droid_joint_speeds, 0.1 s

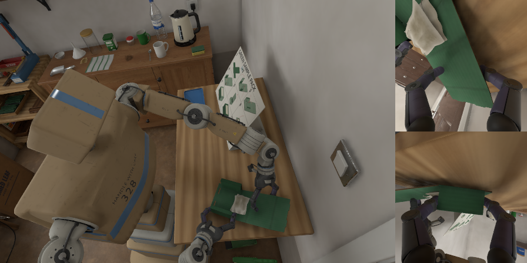R joints 52 42 -71 113 -35 -13 -38, 392 -42 32, 27 78 -56, -96 22 -15, 80, tips 0 -49 146, 0 47 147. L joints 91 -11 -131 23 -33 55 23, 551 3 38, 1 -53 -85, 71 60 -36, 66, tips 0 41 142, 0 -41 143. Torso joints 480. Base. Camera 481 -304 922, -21 58 -79, 98 14 -16

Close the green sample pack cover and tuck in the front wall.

[0.00, 0.00, 0.00, 0.00, 0.00, -0.01, 0.00, 0.30, 0.000, -0.038, 0.000, 0.000, 0.040, 0.002, 0.00, 0.00, 0.00, 0.00, 0.00, 0.00, 0.00, 0.48, 0.000, 0.000, 0.000, 0.000, 0.000, 0.000, 0.000, 0.000, 0.000, 0.00]
